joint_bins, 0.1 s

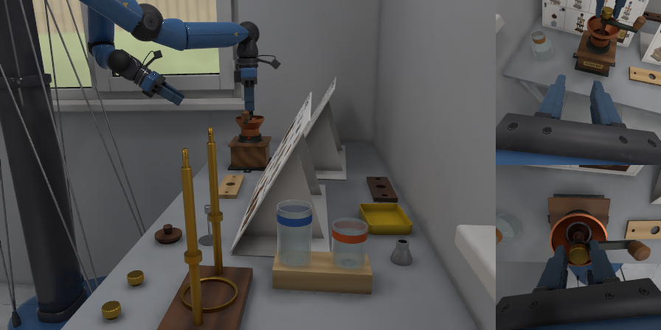R joints -40 47 43 0 -91 -152, 547 176 199, 0 0 -100, 21 -98 0, 35. L joints -53 -47 135 -53 -69 -111, 305 193 223, 80 17 -58, 14 -98 -10, 38. Torso joints 771. Base. Camera 765 -1145 397, -16 94 -28, 99 16 -3

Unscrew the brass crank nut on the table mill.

128 128 128 128 128 172 114 128 128 128 128 128 128 104 128 128 128 128
